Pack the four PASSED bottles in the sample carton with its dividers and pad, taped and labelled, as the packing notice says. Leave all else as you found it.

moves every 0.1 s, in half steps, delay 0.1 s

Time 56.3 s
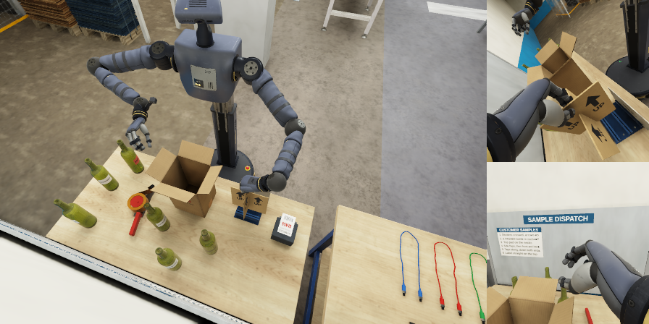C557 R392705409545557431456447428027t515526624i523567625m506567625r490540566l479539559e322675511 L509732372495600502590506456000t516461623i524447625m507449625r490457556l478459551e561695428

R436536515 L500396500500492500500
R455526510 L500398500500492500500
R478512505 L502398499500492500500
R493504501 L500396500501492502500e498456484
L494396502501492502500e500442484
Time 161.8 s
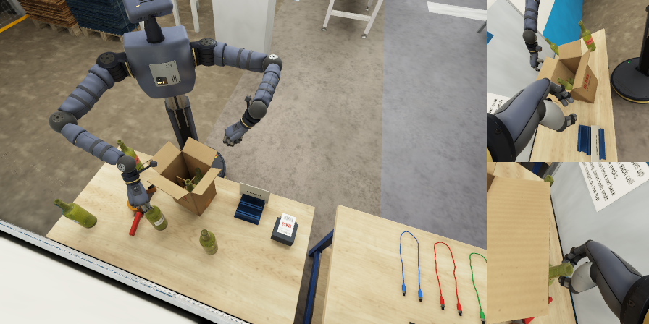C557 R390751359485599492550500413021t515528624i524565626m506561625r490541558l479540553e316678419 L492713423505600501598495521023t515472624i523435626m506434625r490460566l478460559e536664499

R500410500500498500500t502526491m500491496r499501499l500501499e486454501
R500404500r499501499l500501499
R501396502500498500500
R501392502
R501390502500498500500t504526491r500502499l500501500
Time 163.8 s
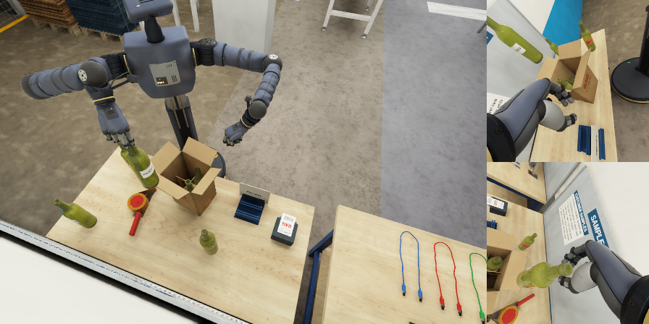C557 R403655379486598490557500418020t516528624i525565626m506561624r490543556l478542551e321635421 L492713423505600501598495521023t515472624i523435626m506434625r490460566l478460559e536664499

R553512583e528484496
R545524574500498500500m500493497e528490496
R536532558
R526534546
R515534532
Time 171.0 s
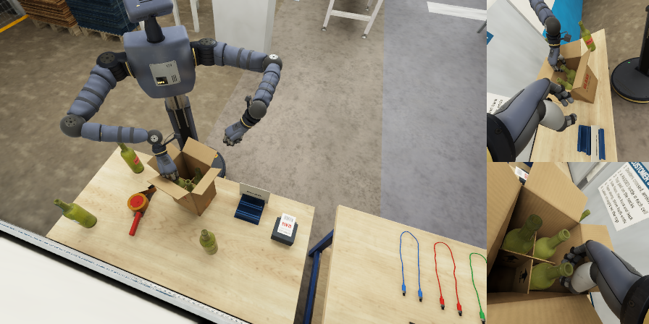C557 R414755399490599491559498419020t514528624i525565626m506561625r490543556l478542551e327680415 L492713423505600501598495521023t515472624i523435626m506434625r490460566l478460559e536664499

Rt500498500i501502500m500502500
Rt500498500i500503500m500503500
Rt500497500i500504500m500504500
Rt500489499i499510499m500513500r500498504l501498503
Rt501487499i499512499m500515500r500499503l500499503
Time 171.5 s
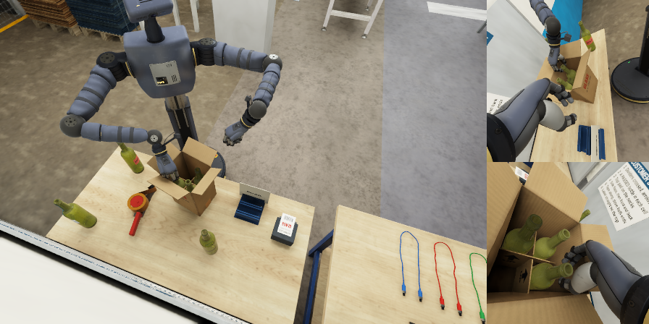C557 R414755400490599491559498419028t514524625i525569626m506565625r490543556l478542551e327680415 L492713423505600501598495521023t515472624i523435626m506434625r490460566l478460559e536664499

Rt501492500i499509500m500512500r500498506l500499504
Rr500499504
Rr500500504l501498504
Rt500499500r500500502
Rr500500502l501499503
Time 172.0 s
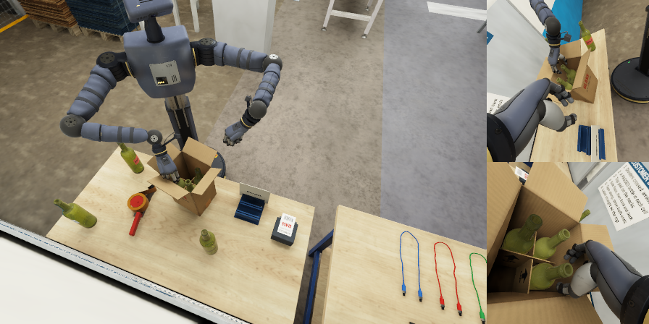C557 R414755400490599491559498419052t515514625i524581626m506580625r490541563l478540556e327680415 L492713423505600501598495521023t515472624i523435626m506434625r490460566l478460559e536664499

R500498500r500500502
Rr500500502
R501496502r500499501
hold
Rt499498500
R498496501t500499500
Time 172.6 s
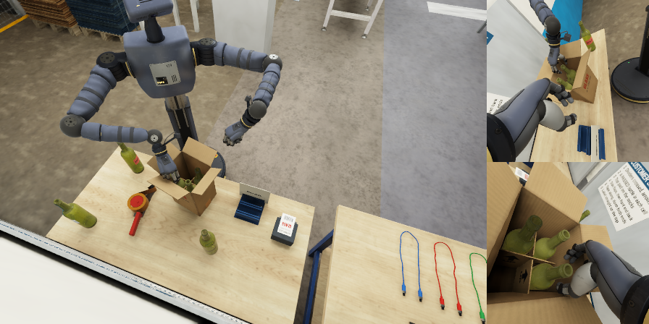C557 R414754400490599491559498419053t515513624i524581626m506581625r490540566l479539559e328680415 L492713423505600501598495521023t515472624i523435626m506434625r490460566l478460559e536664499

R500482503
R502466506
R506452508t499499500
R509442508
R512424506e507452492
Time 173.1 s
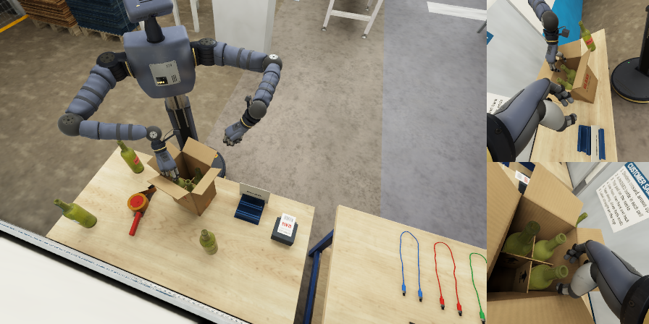C557 R415748401491599491559498419053t515513624i524581626m506581625r490540566l479539559e327677414 L492713423505600501598495521023t515472624i523435626m506434625r490460566l478460559e536664499

R511412504t500501500
R483416495502502499500
R448436485
R416466477503502498500
R398492471e396492546
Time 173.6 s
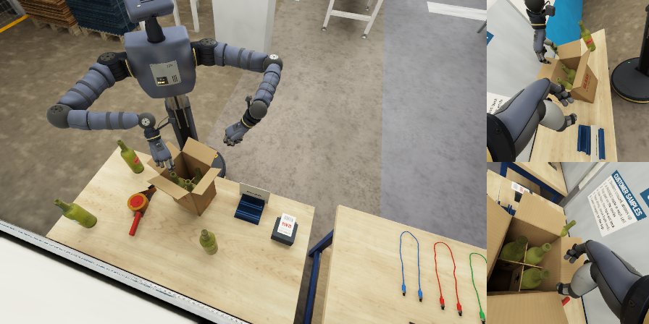C557 R412728400491599492558498419053t515513624i524581626m506581625r490540566l479539559e321665415 L493713423505600501598495521023t515472624i523435626m506434625r490460566l478460559e536664499

R393504467502502499500e396496556
R394504469502502499500e403498564
R397504469502502499500e409500569
R398504471502502499500e419500572
R395506470503502498500e427500573
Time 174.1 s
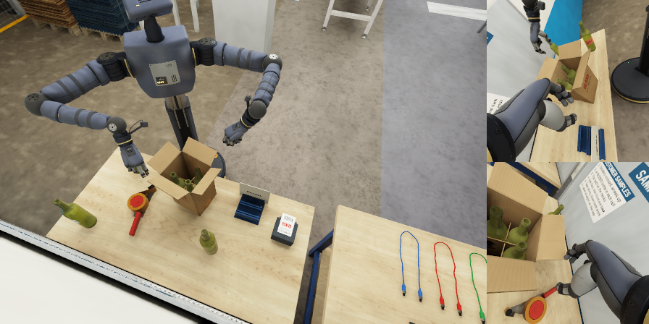C557 R383727392493600494557499418053t515513624i524581626m506581625r490540566l479539559e295664431 L492713423505600501598495521023t515472624i523435626m506434625r490460566l478460559e536664499

R394506469502502496500e437500572
R394504469500502497500
R395504470502504499500
R395504470
R397504469502502499500
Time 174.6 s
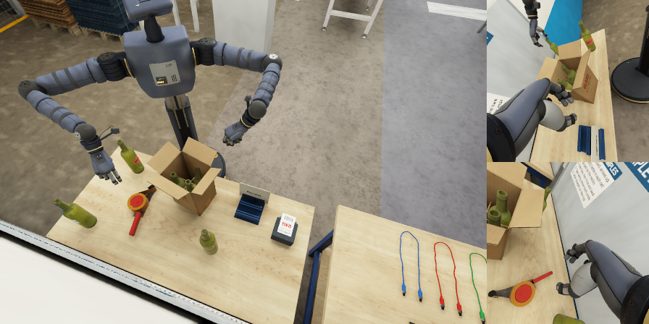C557 R355728384495600495555499416053t515513624i524581626m506581625r490540566l479539559e279665451 L492713423505600501598495521023t515472624i523435626m506434625r490460566l478460559e536664499

R397504469502502499500
R395506470502502499500
R394504469502502499500
R394504469502502499500
R395504470502502499500
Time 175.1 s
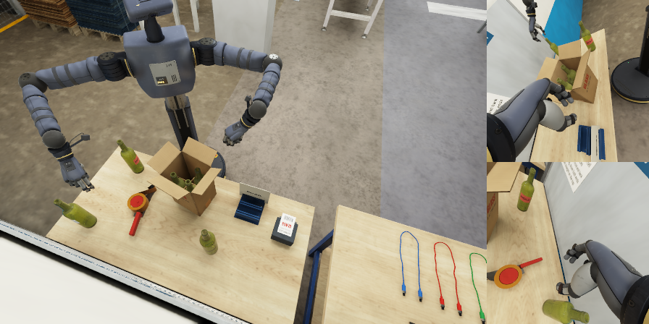C557 R326730375497600497553499415053t515513624i524581626m506581625r490540566l479539559e273665463 L492713423505600501598495521023t515472624i523435626m506434625r490460566l478460559e536664499

R397504469502502499500
R397504469502502499500
R395506470502502499500
R397506469502502499500
R401508471
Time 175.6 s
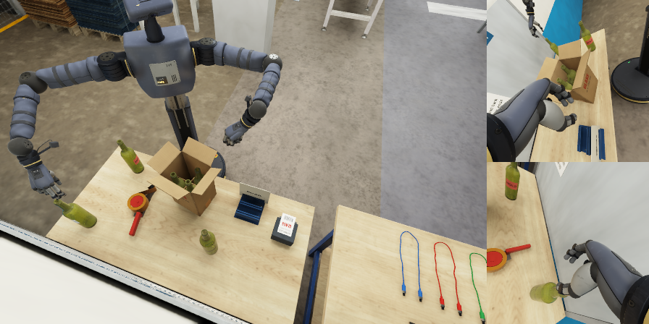C557 R298731367499600499551500414053t515513624i524581626m506581625r490540566l479539559e273665464 L492713423505600501598495521023t515472624i523435626m506434625r490460566l478460559e536664499

R421532478502500499500
R446556484
R473560491e512508470
R490546497498502501500e508504481
R500524500
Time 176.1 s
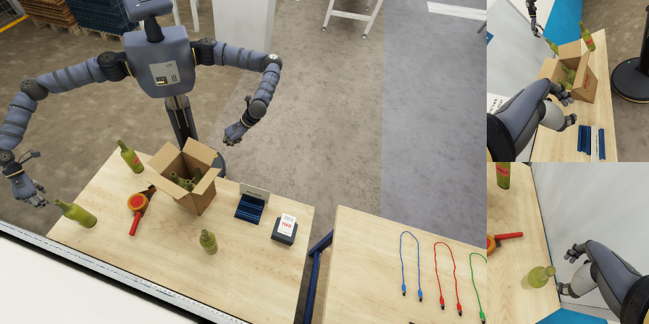C557 R280741362500600501551500414053t515513624i524581626m506581625r490540566l479539559e277667455 L492713423505600501598495521023t515472624i523435626m506434625r490460566l478460559e536664499

hold
hold
hold
hold
hold
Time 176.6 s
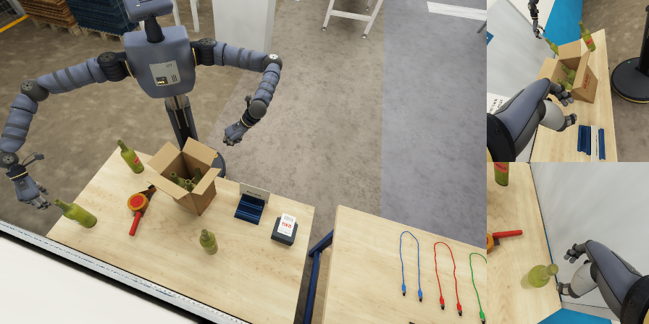C557 R280744362500600500550500413053t515513624i524581626m506581625r490540566l479539559e277668454 L492713423505600501598495521023t515472624i523435626m506434625r490460566l478460559e536664499

hold
R502500499
hold
hold
hold
R512512503t500505500i500495500m500495500
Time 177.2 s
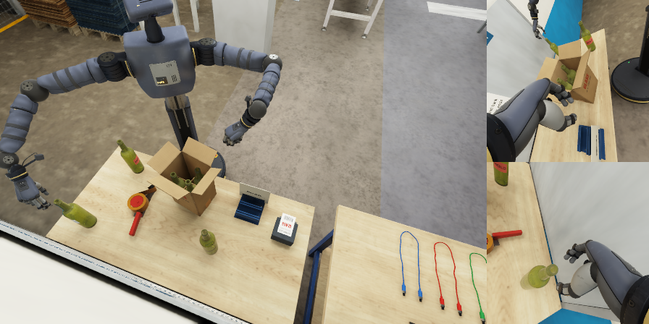C557 R280744362500600500550500413053t515513624i524581626m506581625r490540566l479539559e277668454 L492713423505600501598495521023t515472624i523435626m506434625r490460566l478460559e536664499

R523526507
R521538507t500505500i500495500m500495500
R511546504t500504500i500494500m500495500
R504544502t500504500i500494500m500495500
R503536500t500504500i500494500m500495500
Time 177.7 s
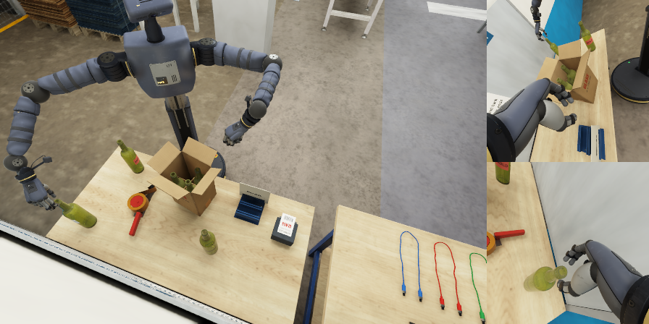C557 R283752363500600500550500413040t515519624i524574626m506574625r490540566l479539559e278669453 L492713423505600501598495521023t515472624i523435626m506434625r490460566l478460559e536664499

R500518500t500504500i500494500m500495500
R500504500t500504500i500494500m500495500
Rt500505500i500494500m500495500
Rt500505500i500493500m500495500
Rt500500499i499498499m500495500
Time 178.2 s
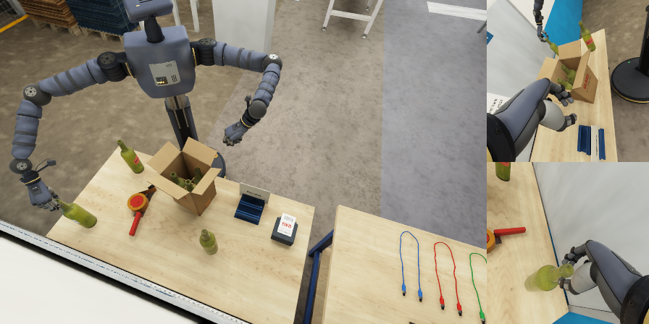C557 R284757363500600500550500413027t515524625i524565626m506566625r490540566l479539559e279671451 L492713423505600501598495521023t515472624i523435626m506434625r490460566l478460559e536664499

Rt500503499i499496499m500499500
Rt501513497i499493498m500497498r500500499l500500499
Rt502523494i498488497m500493497r500500497l500500498
Rt503528491i498485495m499489495l501500497
Ri497485495r500500497
Rr500500497l501501497
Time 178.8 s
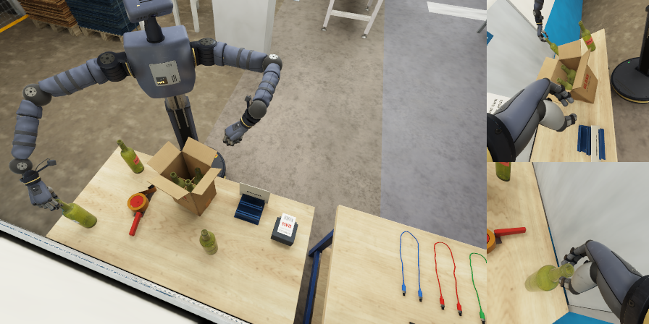C557 R284757363500600500550500413022t514527624i525563626m506563625r490540563l479539557e279671451 L492713423505600501598495521023t515472624i523435626m506434625r490460566l478460559e536664499

R500492500t503523493i497486495m500491496r500500497
R503486500t503519495i498488496m501493497r500500497l500500498
R507474502t503520494m501492497r500501497l500500498
R515460506t503523493i498486495m500491496l500500498
R527444509t503526492i497485495m499490496r500501498l500501498
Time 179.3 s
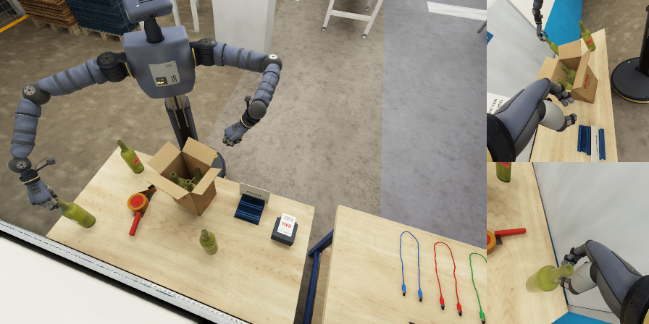C557 R285754363500600500550500413022t515526624i524563626m506563625r490541559l479540553e278670452 L492713422505600501598495521023t515472624i523435626m506434625r490460566l478460559e536664499

R540436515t503527491m499489495
R552430520r499501499l500501499
R561428523t503526491i498484494r499501499l500501499
R570424524
R574422526
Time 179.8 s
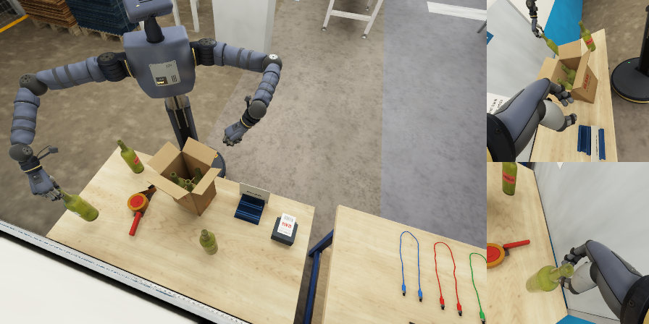C557 R297737368500600500550500413022t515527624i525563626m506563625r490542557l478541551e273666462 L492713423505600501598495521023t515472624i523435626m506434625r490460566l478460559e536664499

R575422527r500501499
R575422527
R575422527
R577424526
R577424526
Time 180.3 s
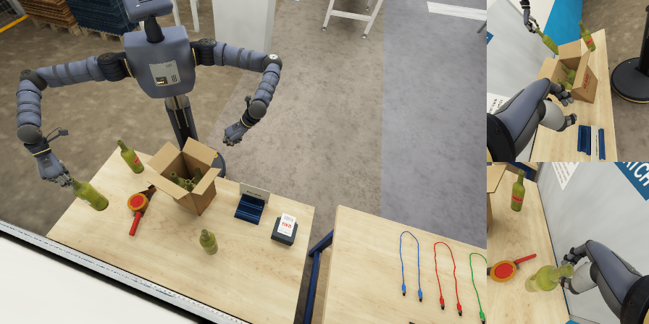C557 R318717375500600499550500413021t514527624i525563626m506563625r490543556l478541551e271665467 L492713423505600501598495521023t515472624i523435626m506434625r490460566l478460559e536664499

R575422527
R575422527
R578422528
R576424529
R575424527e517478461
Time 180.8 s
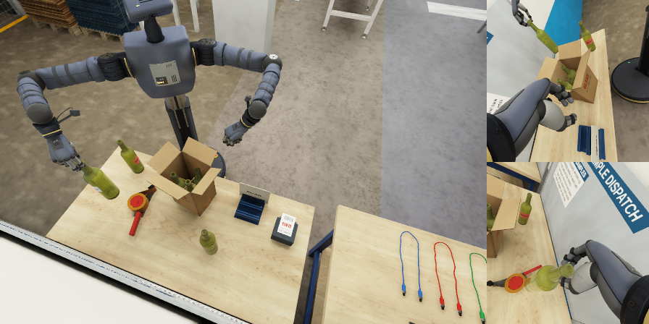C557 R338696382500600499550500413021t514527624i525563626m506563625r490543556l478541551e273663463 L492713423505600501598495521023t515472624i523435626m506434625r490460566l478460559e536664499

R574422526e524470456
R575422527e525464455
R576424529
R577422526
R577422526
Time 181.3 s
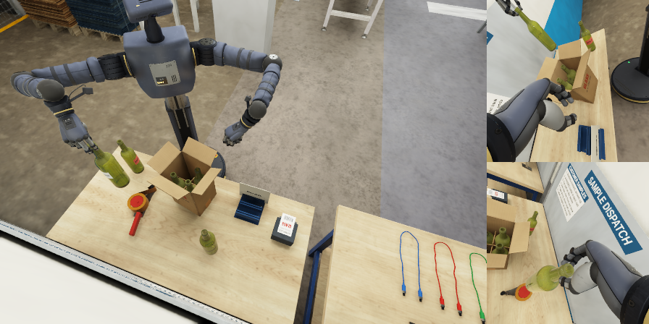C557 R359676389500600499550500413021t514527624i525563626m506563625r490543556l478541551e279655451 L492713423505600501598495521023t515472624i523435626m506434625r490460566l478460559e536664499

R575424527
R576426529
R579430529
R583438531e560442463
R589448532e562440469
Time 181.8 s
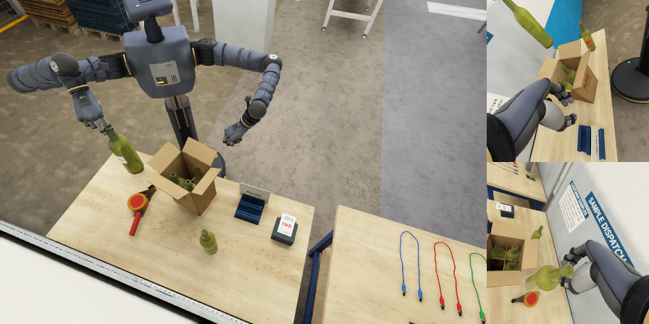C557 R380657396500600500550500413021t514527624i525563626m506563625r490543556l478541551e293642437 L492713423505600501598495521023t515472624i523435626m506434625r490460566l478460559e536664499

R593464534e569448468
R597480536e574456467
R597496536e575462472
R596508534e575466476
R588526535e571476477
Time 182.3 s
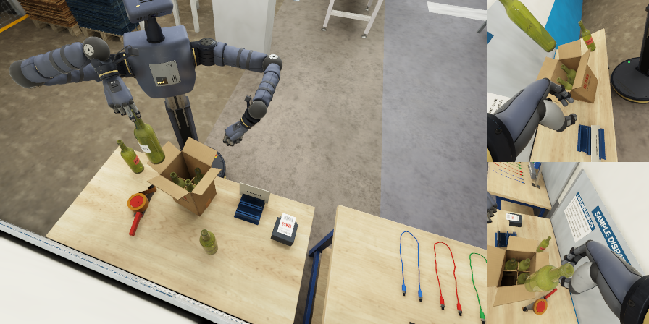C557 R405652406500600500550500413021t514527624i525563626m506563625r490543556l478541551e313628428 L492713423505600501598495521023t515472624i523435626m506434625r490460566l478460559e536664499

R580536534499498498500e565486479
R564544529e555496482
R549546523e544502485
R531542516e531506488
R517536515e518508491
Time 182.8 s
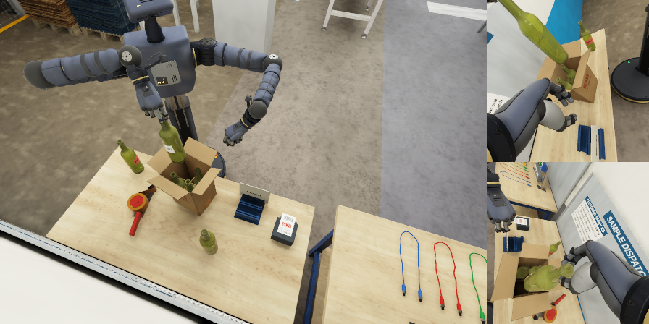C557 R424664413500600499551499414021t514527624i525563626m506563625r490543556l478541551e330625423 L492713423505600501598495521023t515472624i523435626m506434625r490460566l478460559e536664499

R505526509e506508495
R499514506e500504497
R500504503
hold
hold
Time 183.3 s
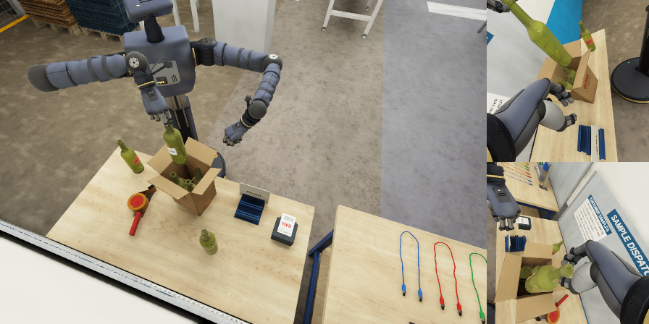C557 R425669415500600499551499414021t514527624i525563626m506563625r490543556l478541551e332627421 L492713423505600501598495521023t515472624i523435626m506434625r490460566l478460559e536664499

R498496501
R498500501
R500518503502500499500
R502538503502502499500
R504556505502502499500
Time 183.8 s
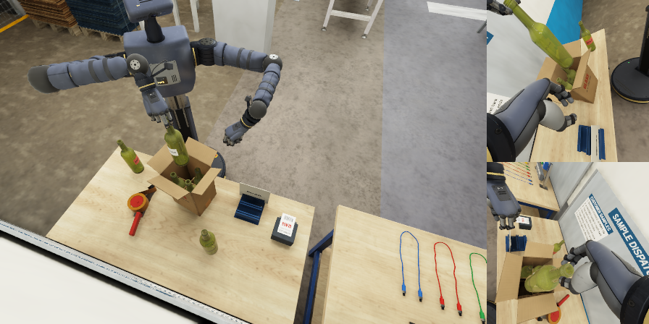C557 R425673415501600500550500414021t514527624i525563626m506563625r490543556l478541551e332628421 L492713423505600501598495521023t515472624i523435626m506434625r490460566l478460559e536664499

R503566508
R500566513500500497500e504524489
R500564516e505522491
R498562517t505526491i496484494e510524490
R500560516
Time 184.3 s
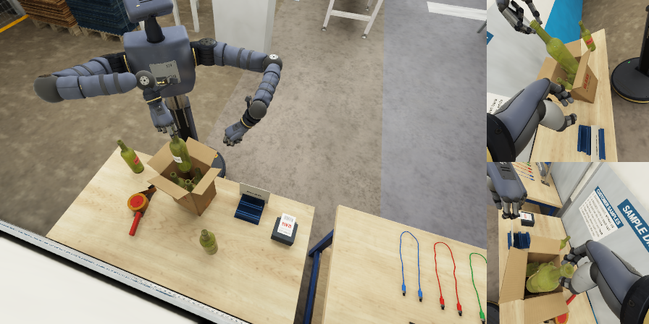C557 R426691417502600501550500413021t514527624i525563626m506563625r490543556l478541551e334634417 L492713423505600501598495521023t515472624i523435626m506434625r490460566l478460559e536664499

R500554513
R501546507
R500540503
R498540501t502527491m500490496
R498542501
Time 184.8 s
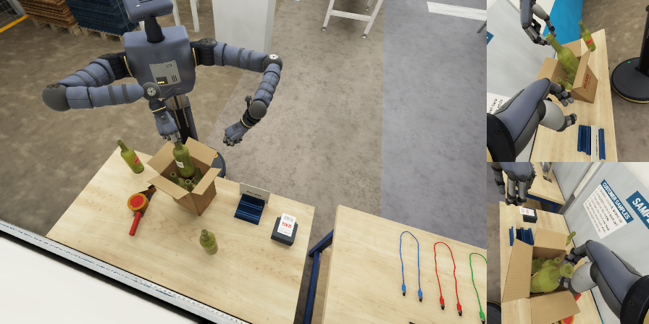C557 R426705419502600501550500413021t516526624i524563626m506562624r490543556l478541551e337642414 L492713423505600501598495521023t515472624i523435626m506434625r490460566l478460559e536664499

R498546501e508522494
R500560500e512530493
R500576500e513544490
R499586498e513554490
R499588496t501527491e515560493
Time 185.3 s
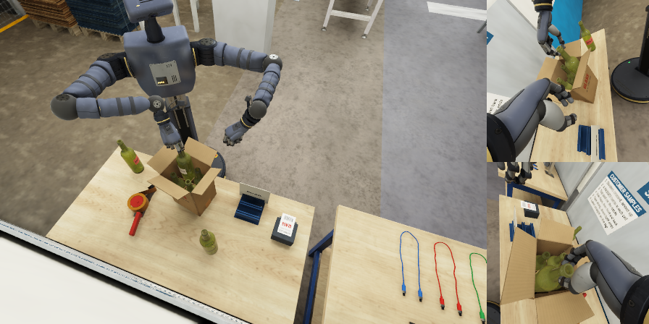C557 R426723419502600501550500413022t516526624i524563626m506562625r490543556l478541551e339651412 L492713423505600501598495521023t515472624i523435626m506434625r490460566l478460559e536664499

R500588497e516560495
R499586498e515556496
R497570500e512546499 Le502500499
R498554501e508538501
R500542500e510532503
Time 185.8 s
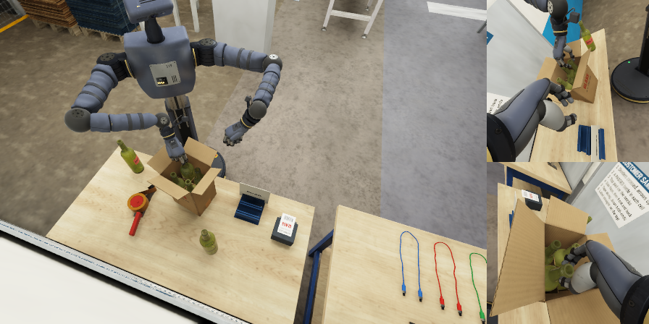C557 R426745418502600501550500413022t514527624i524563626m506563625r490543556l478541551e342666410 L492713423505600501598495521023t515472624i523435626m506434625r490460566l478460559e536664499

R498536501e504526502
R498532501e504522502
R500528500e510518503
R500516500e507512502
hold
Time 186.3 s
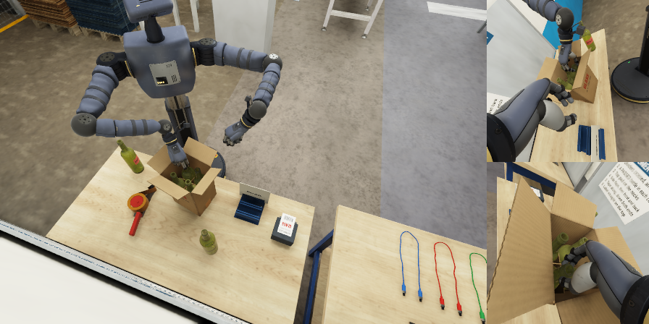C557 R426755418502600501550499413021t514527624i524563626m506563625r490543556l478541551e344673411 L492713423505600501598495521023t515472624i523435626m506434625r490460566l478460559e536664499

hold
hold
R497502500t502520494i498488496m500492497 L506514495500494500500t500502500i500498500m500498500
Rt501507499i499496499m500497499 L513530490500486500500
R498500501t500499500i500501500m500501500 L520546484498476501500m500499500
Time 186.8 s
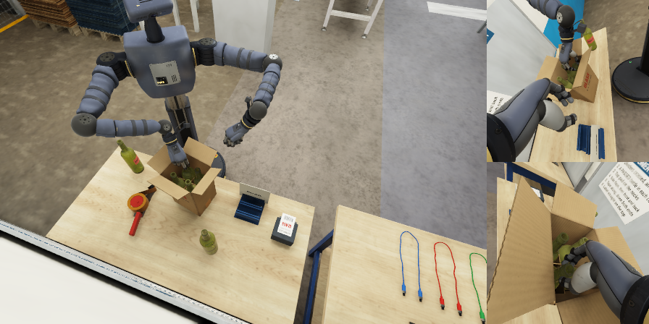C557 R426755418502600501550499413022t514526624i524563626m506563625r490543556l478541551e344674411 L493715422505600501597495524025t515473624i523434626m506433625r490460566l478460559e536664499

Rt500498500i500502500m500502500 L527556479498470501500
R500498500t500497500i500503500m500503500 L531566478498468501500
Rt500496500i500504500m500504500 L530568476498468501500
Rt500490500i500513499m500512500r500500503l500500503 L530568476498466501500
R499496498t500490499i499517498m500514500r500499504l500499503 L530570476498466501500
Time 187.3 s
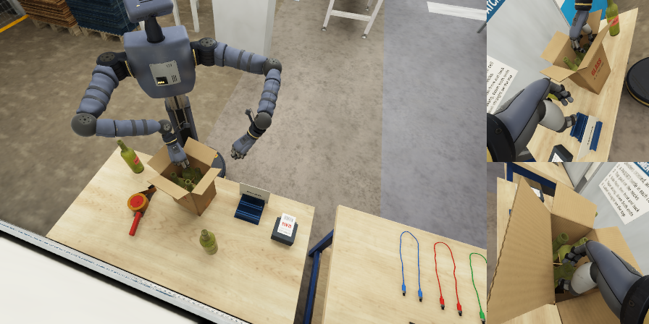C557 R426755418502600501550499413032t514521625i524569626m506568625r490543556l478541551e344674411 L501732416503600501587497550026t515474624i523433626m506432625r490460566l478460559e536670501

R498484497t500493500i499511499r500498507l501498506 L530570476498466501500e497518500
R498472497i500503500r500499504l500499503 L530568476497466500500e496518495
R496462495t501499500m501501500r500501503 L531568475497466500500e495520494
R497454492r500500502l500500502 L530570476498466501500e493524488
R499440488r500500502 L530568476498466501500
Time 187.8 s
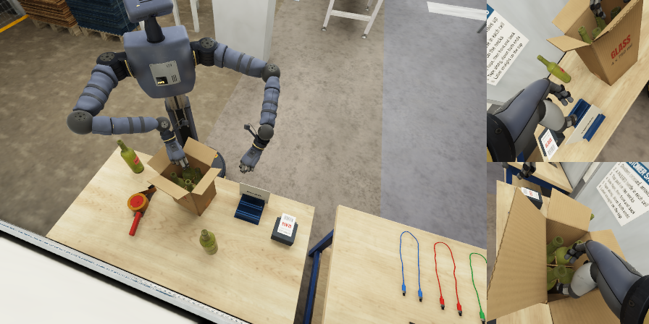C557 R425748417502600501550499413053t515513624i524581625m506580625r490542563l478540556e342670411 L509751410502600501566498575026t515474624i523433626m506432625r490460566l478460559e535676500

R499430486 L530568476498466501500
R500426484r500499501l501500501e487446503 L530570476497466500500
R503428488r500499501l501500501e494446505 L530570476497466500500
R501442489r500499501 L525568480498470501500
R499460493 L520568484500478500500
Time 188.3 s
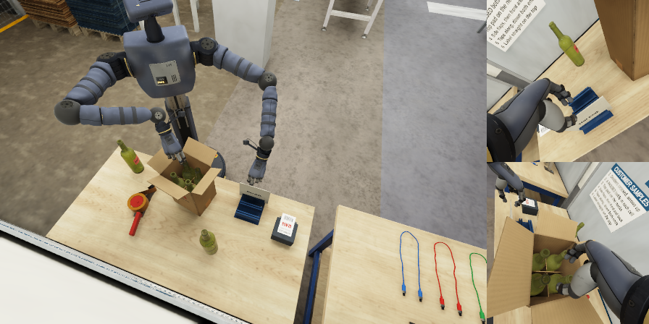C557 R426730414502600500550499413053t515513624i524581625m507580625r490540565l479540559e339657411 L517770403500600500539500592026t515474624i523433626m506432625r490460566l478460559e532684495

R499478496 L513556490499488498500
L503542498
R500500500 L500522500
hold
hold
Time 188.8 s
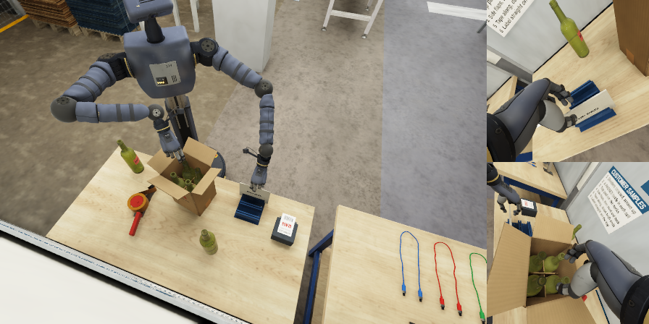C557 R425726413502600501550499413053t515513624i524581625m507580625r490540566l479540559e337654412 L519782402500600500532500595026t515474624i523433626m506432625r490460566l478460559e528692491

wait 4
L499498498
hold
hold
hold
L503516498t500495500i500506500m500505500
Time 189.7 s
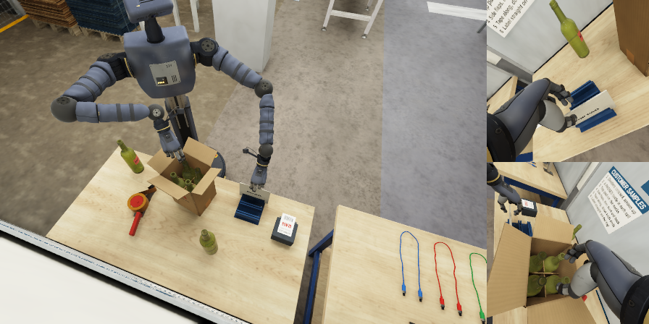C557 R426726413502600501550499413053t515513624i524581625m507580625r490540566l479540559e337654412 L519781401500600500532500595026t515474624i523433626m506432625r490460566l478460559e528692491

L503534495
L502540496t500495500i500506500m500505500
L502532499t500496500i500506500m500505500
L501520502t500496500i500506500m500505500
L500506500t500496500i500506500m500505500
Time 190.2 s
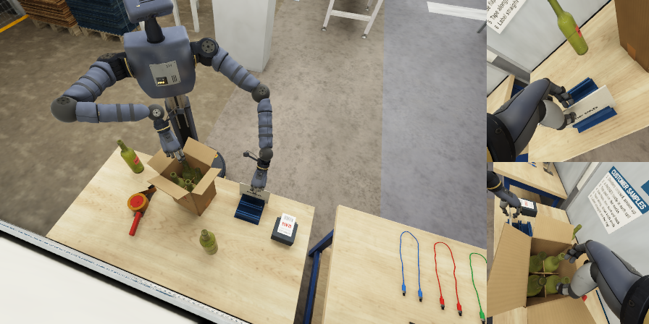C557 R426726413502600501550499413053t515513624i524581625m507580625r490540566l479540559e337654412 L520789401500600500532500595014t515468624i523440626m506439625r490460566l478460559e524698489

Lt500496500i500506500m500505500
Lt500496500i500505499m500505500
Lt500496500i500504499m500505500
Lt500499499m500500499
Lt501491497i499506498m500503498r500500499l501500499
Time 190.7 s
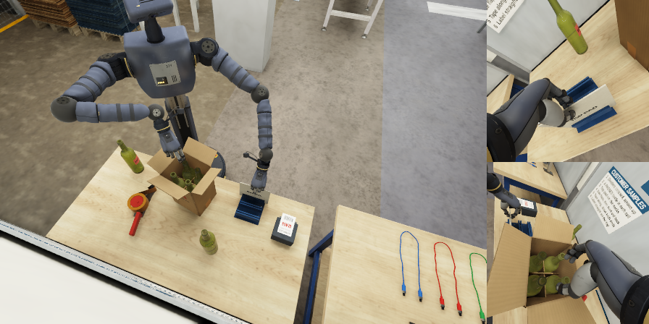C557 R426726413502600501550499413053t515513624i524581625m507580625r490540566l479540559e337654412 L520789400500600500532500595001t515463625i524448626m506447626r490460566l478460559e523699489

Lt502483493i497510496m500506496r500500497l501500497
Lt502478491i496512495m499509495
Lr500500497l501500498
Li497512495r500500497l501500498
Lt503480492m500508496l500500498
R497498500t500496500i500504500m500504500 L500496500r500500497l500500498
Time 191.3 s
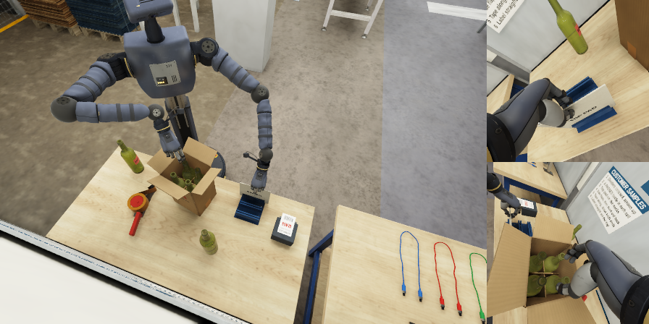C557 R426726413502600501550499413053t515513624i524581625m507580625r490540566l479540559e337654412 L520789400500600500532500595000t514461624i523449626m505448624r490460562l479460556e523699489

R487484493t500489500i500511500m500512500 L500478500e510478500
R474464483 L500458500r500499497l500499498e518462504
R458444472t500493500 L498444501e523458510
R448432467 L498438504e525458516
R442422462 L495430509497502502500r500499499l500499498e529454523
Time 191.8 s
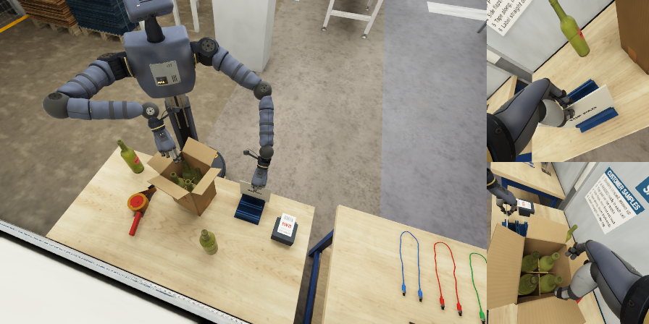C557 R420719409502600501550499413074t515502624i524591625m507592625r490540566l479540559e330650414 L520782400500600500532500595000t515461624i523449626m506448624r490459558l478459553e527692490

R441420460 L490422516492502503500
R445424462 L486412524489502506500
R449430464 L482406529486504508500r500499499
R459444471 L482402532485504507500
R472460481 L482400532485504507500e523456561
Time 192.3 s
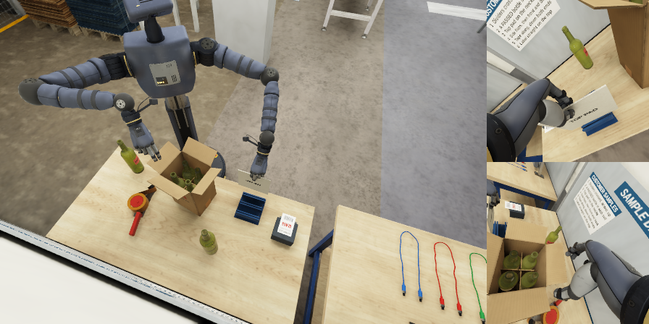C557 R405699399503600501550499413076t515501624i524592625m507592625r490540566l479540559e310642424 L517760405496600492534509594000t515461624i523449626m506448624r490458557l478458551e535680502

R485480491 L482402529486504508500
L482402529486504508500
L482402532486504508500
L482402532485504507500
L481402530485504507500
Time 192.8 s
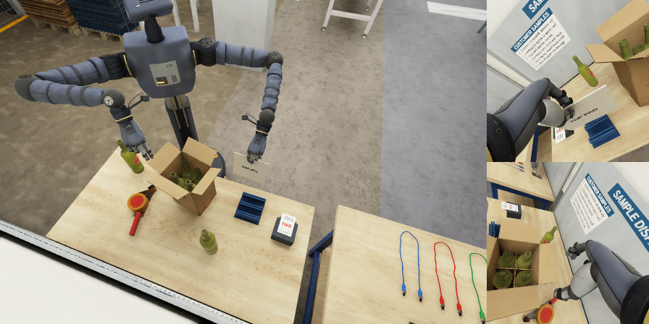C557 R401693396502600501550499413076t515501624i524592625m507592625r490540566l479540559e307642426 L512733413490597478536524590000t515461624i523449626m506448624r490458556l478458551e540670520

R500500500 L479402529486504508500
L474404528486504508500
L468408528483504508500
L453416524482504509500
L435428518480504510500
